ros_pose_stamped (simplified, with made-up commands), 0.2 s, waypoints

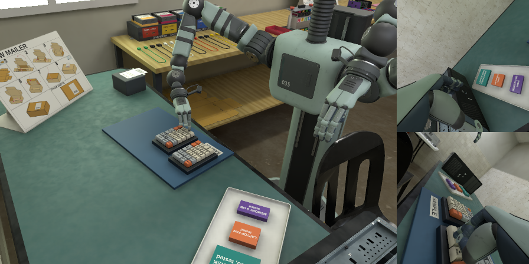R 425 -222 55, 10 33 -94, 53 78 33, 0, tips 18 36 68, 15 37 103, 5 37 62, -9 33 56. L 439 280 310, 0 0 -100, -100 0 0, 81, tips 13 10 103, 18 -89 104, 3 -89 105, -11 -90 102. Base. Camera 1069 532 686, -57 -62 -55, -74 67 2
right_pose: {position: {x: 0.4251, y: -0.2218, z: 0.0548}, orientation: {x: 0.278, y: 0.945, z: 0.174, w: 0.002}}
right_gripper: {position: 0.0000}
right_thumb: {thumb_x: 0.0177, thumb_y: 0.0363, thumb_z: 0.0677}
right_index: {index_x: 0.0152, index_y: 0.0369, index_z: 0.1034}
right_middle: {middle_x: 0.0052, middle_y: 0.0368, middle_z: 0.0622}
right_ring: {ring_x: -0.0086, ring_y: 0.0335, ring_z: 0.0560}
left_pose: {position: {x: 0.4388, y: 0.2805, z: 0.3102}, orientation: {x: -0.707, y: 0.707, z: 0.000, w: 0.000}}
left_gripper: {position: 0.0806}
left_thumb: {thumb_x: 0.0126, thumb_y: 0.0103, thumb_z: 0.1033}
left_index: {index_x: 0.0178, index_y: -0.0890, index_z: 0.1043}
left_middle: {middle_x: 0.0034, middle_y: -0.0895, middle_z: 0.1053}
left_ring: {ring_x: -0.0106, ring_y: -0.0901, ring_z: 0.1021}
base: {forward: 0.0000, left: 0.0000, turn_left: 0.000}

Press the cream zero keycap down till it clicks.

right_pose: {position: {x: 0.4231, y: -0.2247, z: 0.0375}, orientation: {x: 0.280, y: 0.945, z: 0.171, w: 0.000}}
right_thumb: {thumb_x: 0.0181, thumb_y: 0.0370, thumb_z: 0.0675}
right_index: {index_x: 0.0142, index_y: 0.0404, index_z: 0.1049}
right_middle: {middle_x: 0.0052, middle_y: 0.0368, middle_z: 0.0621}
right_ring: {ring_x: -0.0086, ring_y: 0.0332, ring_z: 0.0562}
left_pose: {position: {x: 0.4387, y: 0.2802, z: 0.3096}, orientation: {x: -0.707, y: 0.707, z: 0.001, w: 0.000}}
base: {forward: -0.0001, left: -0.0002, turn_left: 0.000}
